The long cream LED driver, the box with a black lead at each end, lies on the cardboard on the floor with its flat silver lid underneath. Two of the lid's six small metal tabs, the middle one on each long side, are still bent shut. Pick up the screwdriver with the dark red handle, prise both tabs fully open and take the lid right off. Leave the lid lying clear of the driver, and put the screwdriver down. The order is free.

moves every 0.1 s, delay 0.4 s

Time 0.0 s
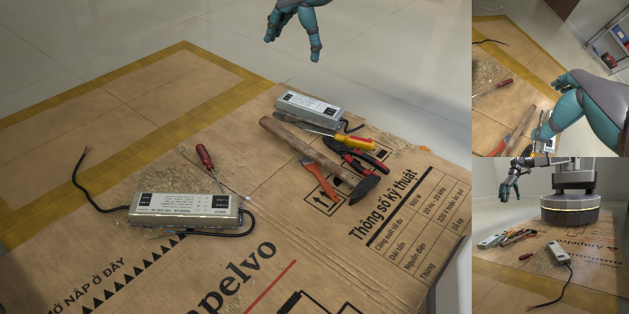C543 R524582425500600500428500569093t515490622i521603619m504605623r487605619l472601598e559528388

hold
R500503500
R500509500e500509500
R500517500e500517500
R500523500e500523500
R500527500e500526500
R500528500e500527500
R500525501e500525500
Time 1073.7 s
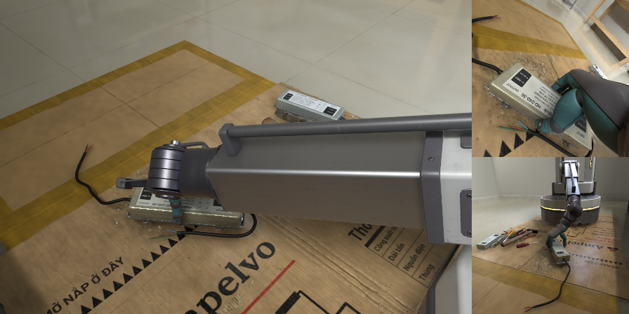C543 R468646379495600500509501600062t516507623i520584623m504584623r488584620l472585605e493587342

R499495517
R499495519t502548483l500502500
R498495519
R499496518
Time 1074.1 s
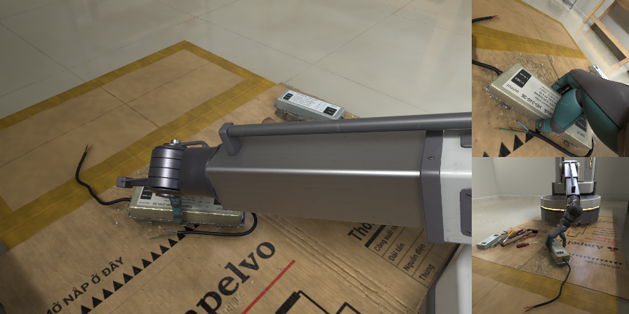C543 R468646381495600500509501600062t514507623i520584623m504584623r488584620l472586605e493587344

R499496518l500499500
R499495518
R499495519
R499495518t503548483l500502500
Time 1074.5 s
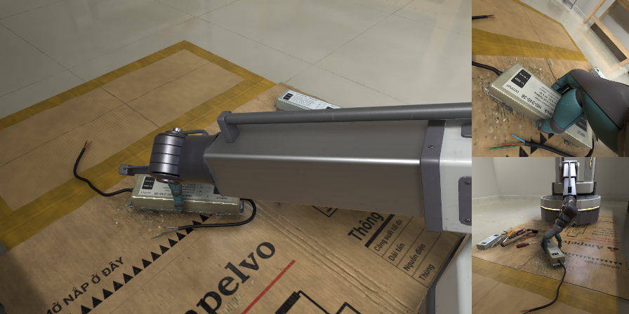C543 R468646388495600499509501600062t514507623i520584623m504584623r488584619l472588605e492587351

R498496518501500500500
R499496518
R499498516l500499500
R499501512
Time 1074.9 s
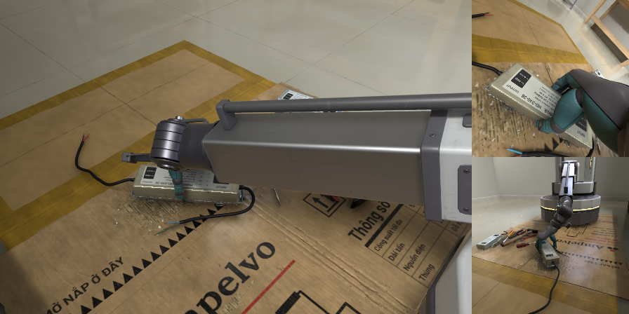C543 R467646396495600499509501600062t514507623i520584623m504584623r488584619l472587605e491587358

R499504507
R500505503l500502500
R501504501
R501504500
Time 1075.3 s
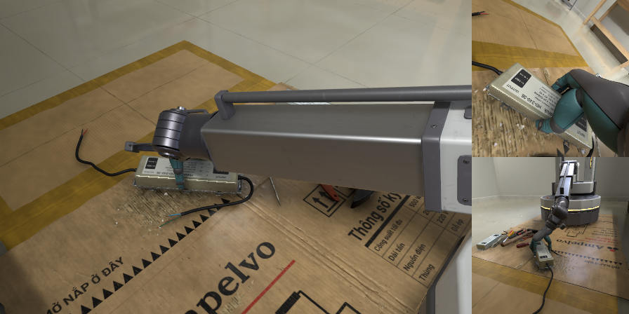C543 R467646403495600500509500600062t514507623i520584623m504584623r488584619l473588605e490588363

R500501500l500499500
hold
hold
Rl500502499
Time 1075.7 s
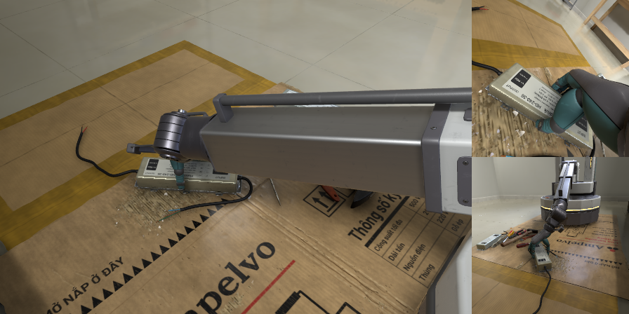C543 R467650404495600500509500600062t515507623i520585623m503584623r488584619l472589604e490591364

hold
Rt503548483l499504499
Rl499504499
hold
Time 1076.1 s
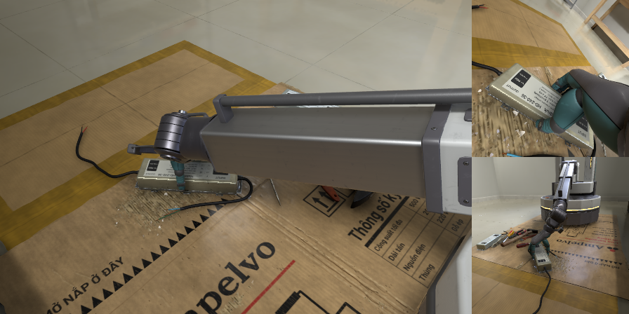C543 R467650404495600500509501600062t514507623i520585623m503584623r488584619l473588604e490591365

Rl500499500
R500503500t502537491i500482499m501488498r500494500
Rt500511499i500495500m500497499r500498500l500499500
Rt500499500i500501500m500501500r500501500l500501500
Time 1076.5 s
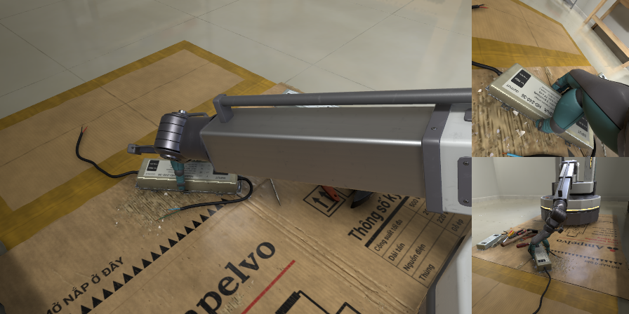C543 R467650404495600499509501600062t514507623i520585623m503584623r488584619l472593603e490591365

Rl500501500
Rt500499500r500501500l500502500
Ri500499500m500501500r500501500l500502499
Rt500498500i500502500m500503500r500503500l500504498
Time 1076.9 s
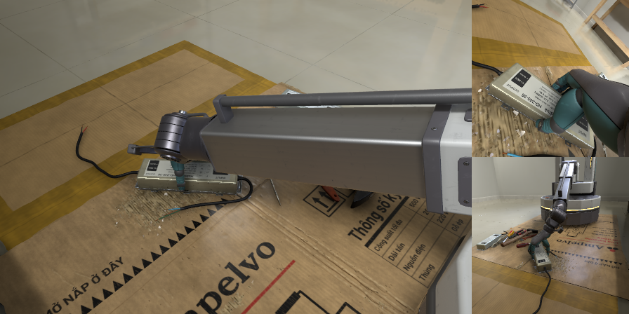C543 R467650404495600499509501600064t515507623i520586623m503585623r487585619l472592603e490591365

Rt500494499i500506499m500507500r500506500l500506497
Rt501493499i500511498m500509500r500509500l500507496
Rt501493499i501513496m500510500r500508500
Rt501493500m501511500r500511500
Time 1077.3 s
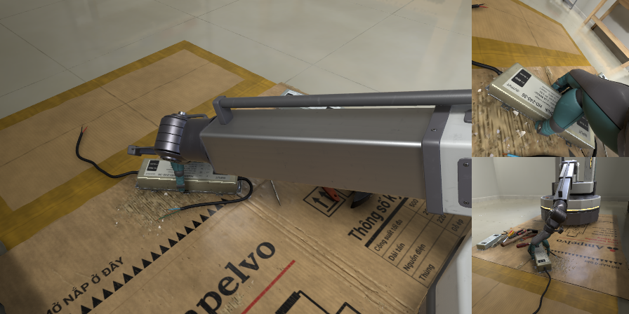C543 R467651404495600500509500600068t514504623i520588623m503586623r487586619l472594602e490592364

Rm501507500
Ri500501500
hold
Ri500498501
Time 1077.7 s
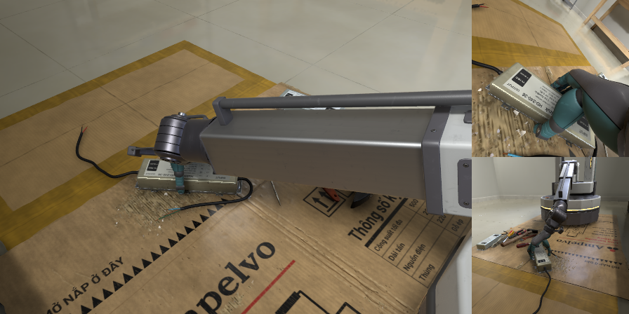C543 R467651404495600500509500600087t515497622i521601620m503597623r487596619l472601599e490592364

hold
hold
hold
hold
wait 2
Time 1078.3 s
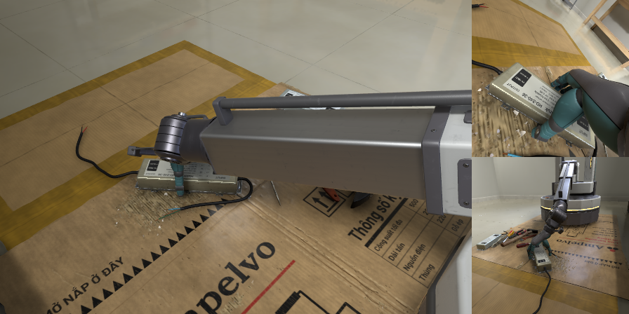C543 R467651404495600500509500600093t515493622i521601620m504602623r487603619l472602598e490592364

Rl500499500
Rl500499501
hold
Rl500499501
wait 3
R500490500
R501480500
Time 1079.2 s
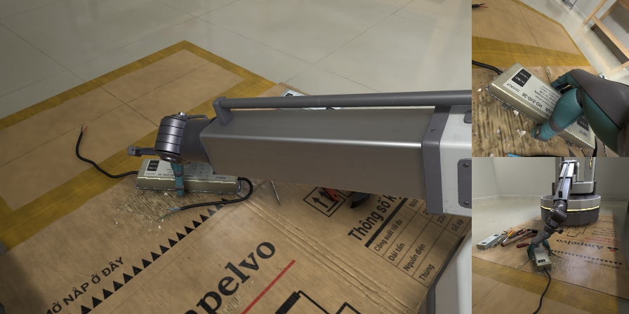C543 R467651404495600500509500600093t515493622i521601620m504602623r487603619l472600599e490592364

R504474499500500502500
R509475499500500503500
R519482497500500506500
R529489495500500510500
R535495494501500512500
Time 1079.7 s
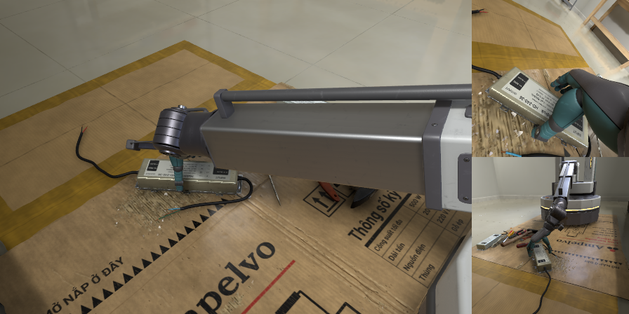C543 R467644404494600500509500600093t515493622i521601620m504602623r487603619l472600599e491586364

R536497494501500512500
R536499494501500512500
R535499493501500512500
R535499494501501512500
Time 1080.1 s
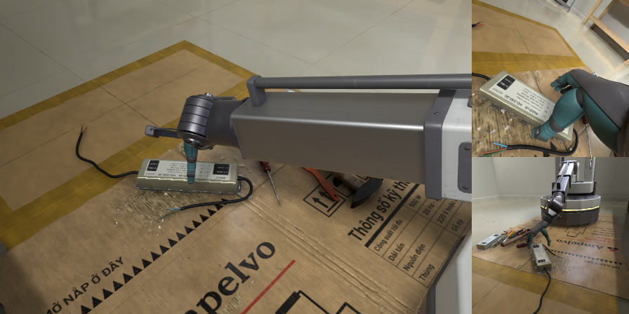C543 R477639402482598501509500600093t515493622i521601620m504602623r487603619l472600599e507581361

R533499494500501511500
R527499496500500509500
R518499497500500506500
R509499498
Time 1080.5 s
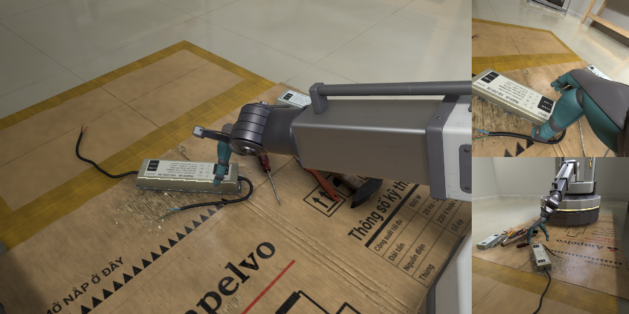C543 R491638400465594503509500600093t515493622i521601620m504602623r487603619l472600599e528582356

hold
hold
hold
hold
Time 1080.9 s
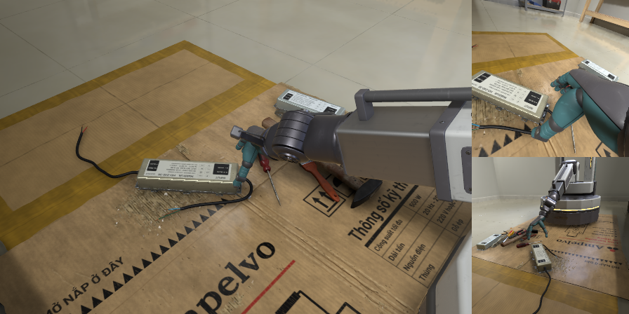C543 R499637398457590503509501600093t515493622i521601620m504602623r487603619l472600599e539583354

R500501500
R500502501
hold
hold
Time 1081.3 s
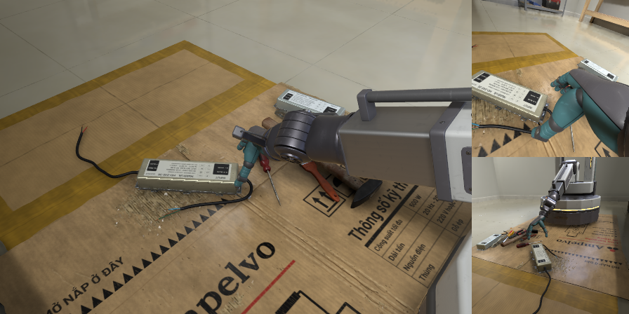C543 R499637398457590503509501600093t515493622i521601620m504602623r487603619l472600599e539583354

hold
Rt501512499i501511495m500515496r500493501l497508495
Rr500488502
Rt501510500i501511495m500513497r500488502l497508495
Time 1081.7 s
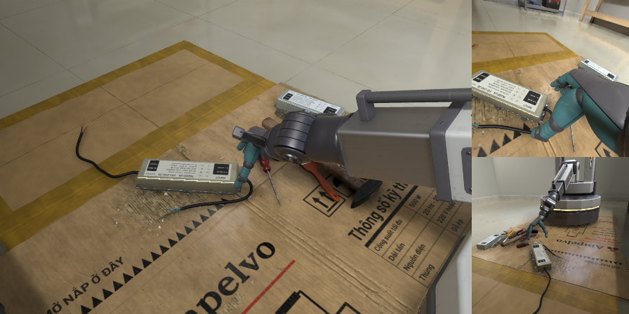C543 R499638398457590503509501600093t515493622i521601620m504602623r487603619l472600599e539583354

Rr500490501l498505496
Rt500501500r500493500
Rr500495499
Rr500495499
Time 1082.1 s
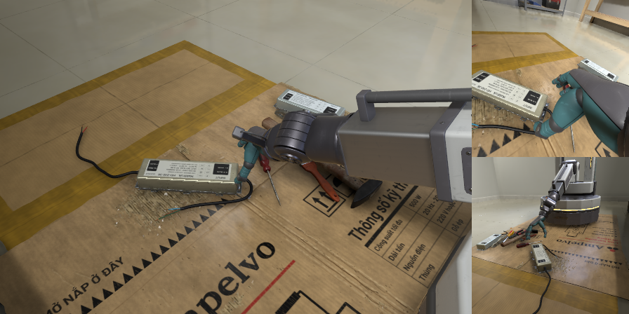C543 R499638398457590503509501600093t516504622i522612615m504616620r487593621l469607595e539583354

Rr500495499
Rr500496499
hold
hold
hold
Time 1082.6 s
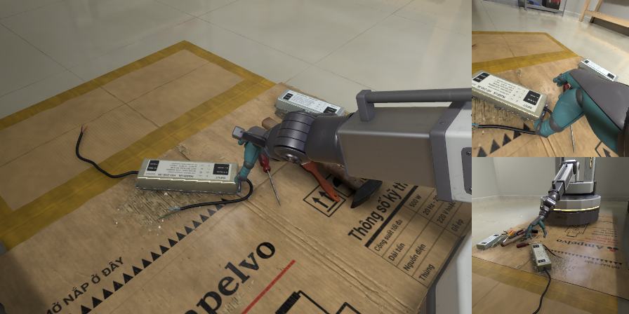C543 R499638398457590503509501600093t516505622i522614614m504618620r487582620l468610592e539583354

hold
hold
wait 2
R499506500500500502500
R497511499501499504500
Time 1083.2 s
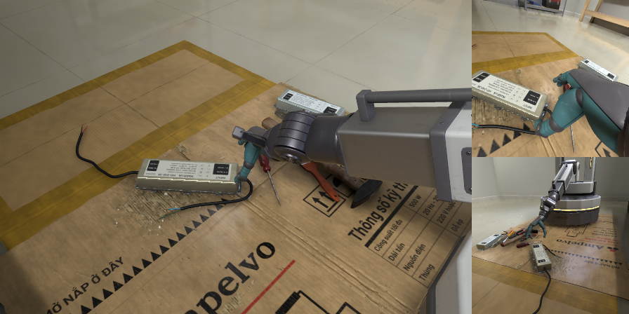C543 R499638398457590503509501600093t516505622i522614614m504618620r488581620l468610592e539583354

R496514499501499504500
R496514499500500504500
R496514499500500504500
R496513499500500504500
R497512500500500503500
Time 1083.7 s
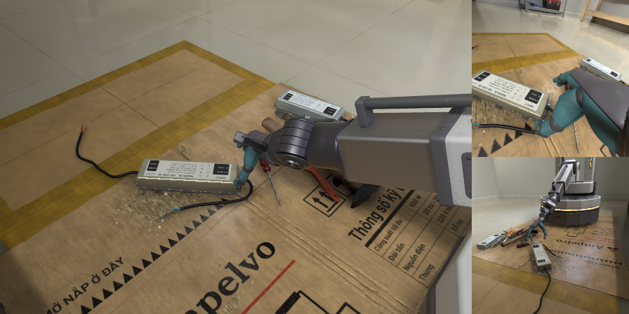C543 R498641398453588504508500600093t516505622i522614614m504618620r488581620l468610592e539587354

R497511500500500502500
R496509500
R496507500500500501500
R497506500
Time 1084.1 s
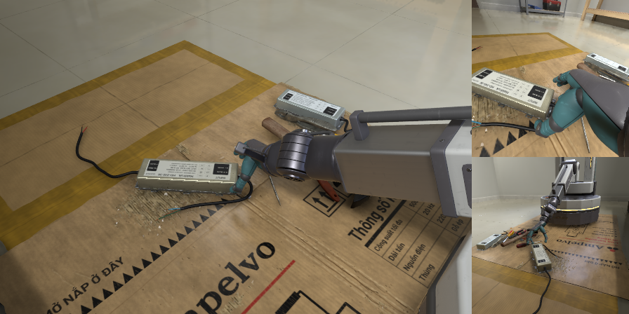C543 R496647398449586504508501600093t516505622i522614614m504618620r488581620l468610592e540593354

R497506500
R496506500
R497505500
hold
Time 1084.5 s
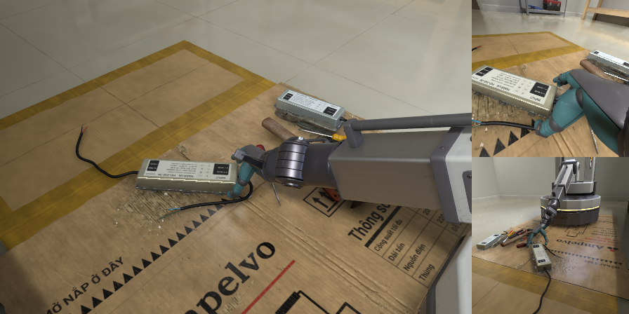C543 R495650398447585504508500600093t516505622i522614614m504618620r488581620l468610592e539596354

R498504500
Rr499501500
hold
Rr498502501
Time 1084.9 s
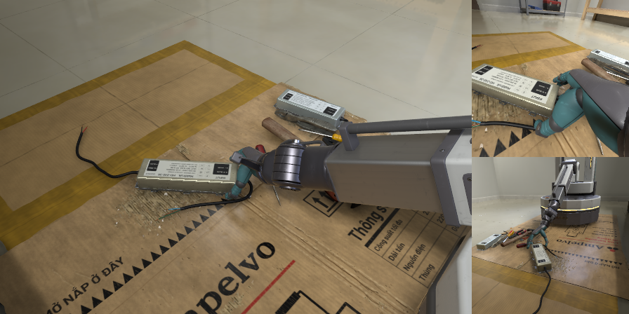C543 R494651398448585505509500600093t516505622i522614614m504618620r488580619l468610592e538597354

Rr498503501
Rr498503502
R499504499r499504502
hold
Rr500504501
Rr500504499
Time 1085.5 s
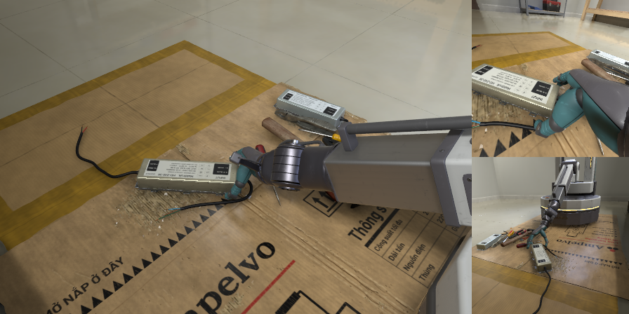C543 R494650398448585505509499600093t516505622i522614614m504618620r487580620l468610592e537597354

hold
R498502500r500504498
R498499500r500504498
R498500500
R498502500r500498500
Rr500497501
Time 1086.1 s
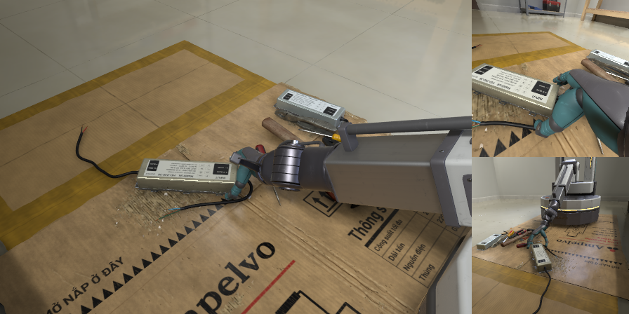C543 R494651398448585505509500600093t516505622i522614614m504618620r488582619l468610592e537597354

Rr500496502
Rr500493503
Rr500492503
Rr500490502
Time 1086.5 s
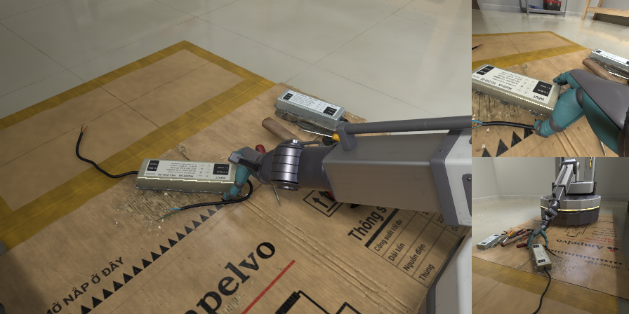C543 R493651398448585504508500600093t516505622i522614614m504618620r488584618l468610592e537597354

Rr500489500
Rt500501500i499495502m500492502r500495498
Rt502513500i499487505m500485504r500499498
Rt502513501i499489505m500485504r500502498
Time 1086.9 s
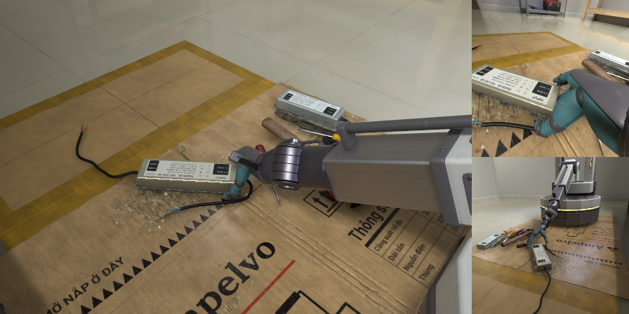C543 R494650398448585505509500600093t516505622i522614614m504618620r488582621l468610592e537597354

Rt501512500m500488502r500500498
Rt501507500i500492503m500492500r500499498
Ri499488504m500494499r500497498
Ri499487504m499494499r500496500
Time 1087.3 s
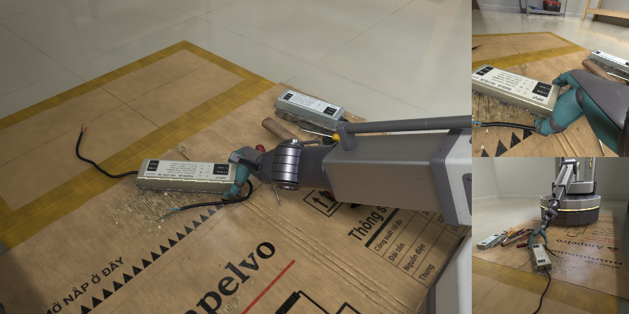C543 R493650398448585505509500600077t518513622i522606618m504605623r487582620l468610592e537597354

Rt500499499i499487504m499493499r500498501
Ri499487503m499492499r500500502
Ri499487503m500493499r500503502
Rt499503499i499487503m501495500r501504502
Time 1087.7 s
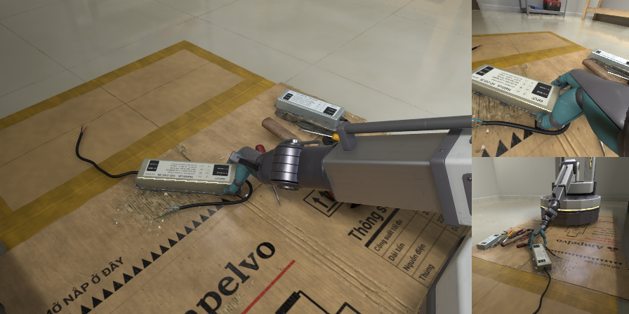C543 R493651398447585504508500600068t518518622i522602619m504598623r487580618l468610592e537597354

Rm501498501r501506502
Ri499486502m502500502r501510501
Rt498497501i500495502m500494501r500505499
Rt500509500i500489502m500484500r500507498
Rr499508497
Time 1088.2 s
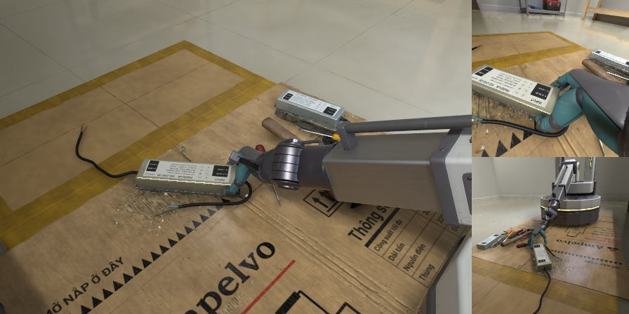C543 R494650398448585505509500600067t518514622i521598621m504594622r488577620l468610592e537597354

Rm500487500r499507498
Rt500511499r500502500
Rt500512499r500496501
Ri499492501r501494502
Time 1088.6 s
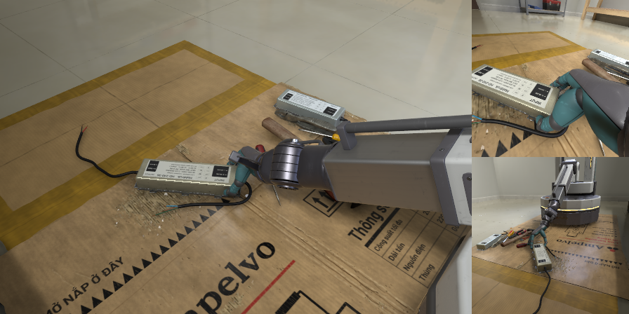C543 R493650398448585504509500600065t518513622i522595622m504591623r487583618l468610592e537597354

hold
hold
hold
hold
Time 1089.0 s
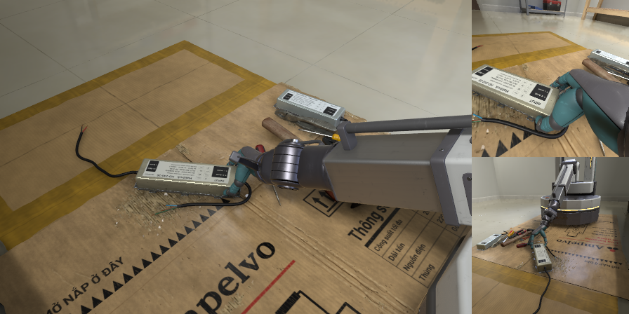C543 R493650398447585504509500600065t518512622i522594622m504590624r487583619l468610592e537597354

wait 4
Ri500492501r500489500
Ri500491501r500486500
hold
Rt500514499r500489499
Ri500493501m500492500
Rt499516498i500492500
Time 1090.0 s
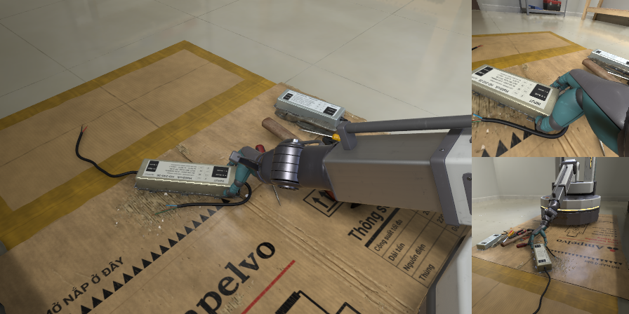C543 R493650398447585504508500600065t518512623i521592622m504589624r487581620l468610592e537597354

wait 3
R500502499500500501500
R500502499500500502500
R500503499499500503500
R500503499499500503500
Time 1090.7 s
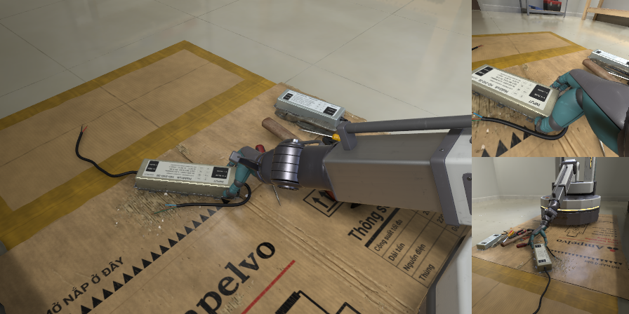C543 R493650398448585504508500600064t518510623i521589622m504588624r487579621l468610592e537597354

R500503499500500503500
R500503499500500503500i500492500
R500503499499500504500i500491500
R500503499499500504500
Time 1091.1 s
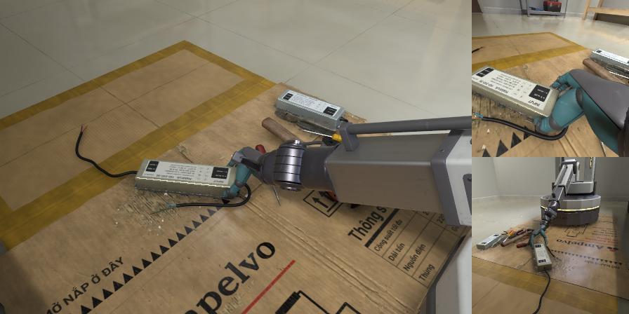C543 R493650398445583504508500600064t518510623i521589622m504588624r487579620l468610592e538598354

R500503499499500504500
Ri500491500
R500504499499500503500
R500504498500500504500
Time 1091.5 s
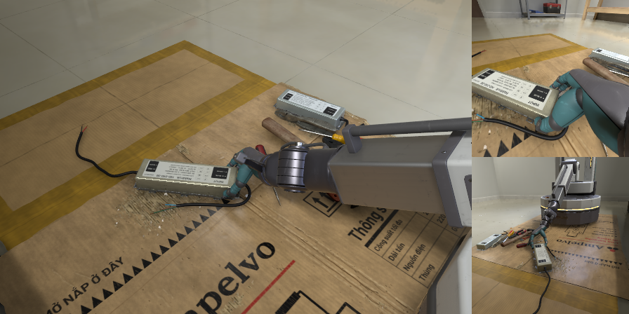C543 R494650398442581505508500600063t518509623i521588621m504587624r487578620l468610592e540599354

hold
hold
R499504499
hold
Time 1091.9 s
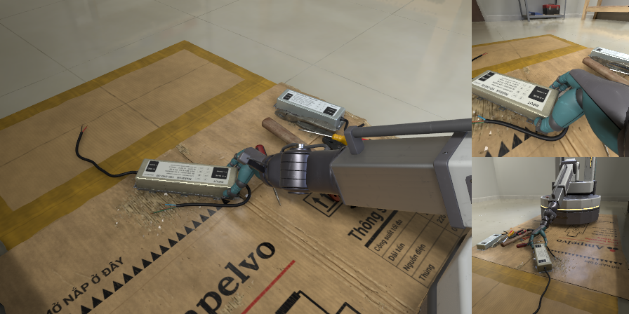C543 R494650398439579506509499600063t518509623i522587621m504587624r487578620l468610592e541601354

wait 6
R499504498499499502500
R499504498499500503500
R499504498500500504500
R500505498500500504500
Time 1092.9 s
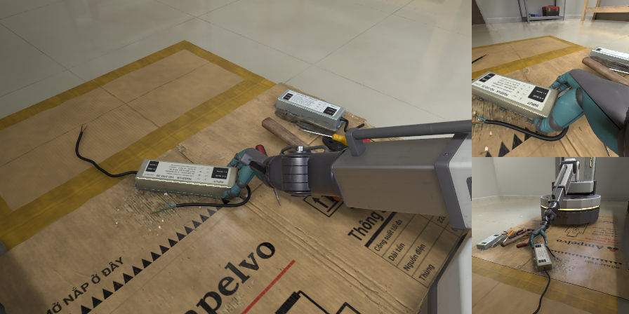C543 R494650398438579506509499600063t518509623i522587621m504587624r487578620l468610592e541601354

R500505498500500504500
R499505498500500504500
R499505498500500504500
R500505498499500504500i500491500
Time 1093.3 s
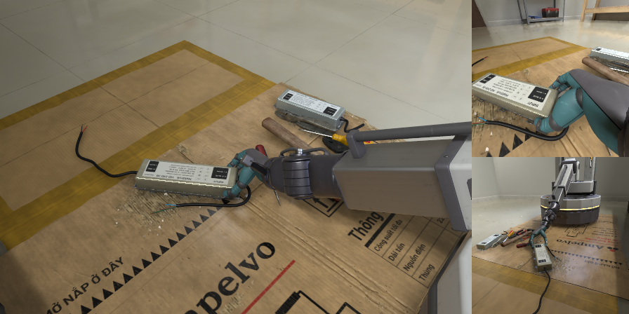C543 R494650398436577507509498600063t518509623i522587621m504587624r487578620l468610592e542602353

R500505499499500504500i500490500
R499505499500500504500
R499506498500500504500
R499506498500500504500r500494500
